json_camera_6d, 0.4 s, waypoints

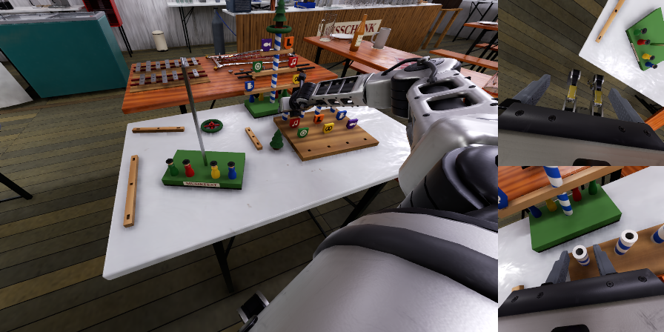R 157 -237 781, -13 -9 99, 99 -12 12, 45. L -306 -17 153, 0 71 71, 79 -43 43, 110. Base. Head -38 45. Camera 450, 0 -71 -71
{"right": {"position": [0.157, -0.237, 0.781], "rotation": [-0.107, -0.989, -0.100, 0.985, -0.119, 0.122], "gripper": 0.045}, "left": {"position": [-0.306, -0.017, 0.153], "rotation": [-0.611, -0.561, 0.558, 0.792, -0.432, 0.431], "gripper": 0.110}, "base": [0.000, 0.000, 0.000], "head": [-0.656, 0.787]}

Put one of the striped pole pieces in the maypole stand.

{"right": {"position": [0.156, -0.237, 0.785], "rotation": [-0.107, -0.989, -0.101, 0.985, -0.119, 0.122], "gripper": 0.045}, "left": {"position": [-0.305, -0.017, 0.153], "rotation": [-0.611, -0.561, 0.558, 0.792, -0.433, 0.431], "gripper": 0.110}, "base": [0.000, 0.000, 0.000], "head": [-0.653, 0.785]}
